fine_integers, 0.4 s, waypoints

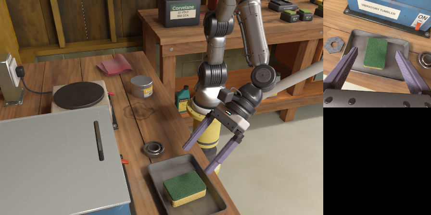R 412 147 111, 62 -34 -70, -48 -88 0, 80. Camera 883 342 590, -70 -45 -56, -54 84 0
41227,14707,11147,26525,-6732,11050,8000

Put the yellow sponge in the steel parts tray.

done
